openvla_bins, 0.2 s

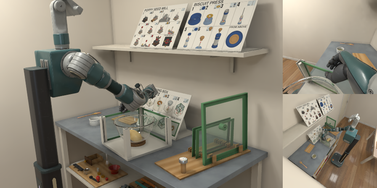R -119 105 1857, -54 83 -13, -61 -29 73, 14, tips 15 33 124, 21 62 126, 3 62 125, -13 62 121, -27 63 109. Base. Camera 710, -5 -97 -23

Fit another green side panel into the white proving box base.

136 109 120 125 139 131 38 128 128 128 128 128 128 128 128 128 128 128 128 128 128 128 128 128 128
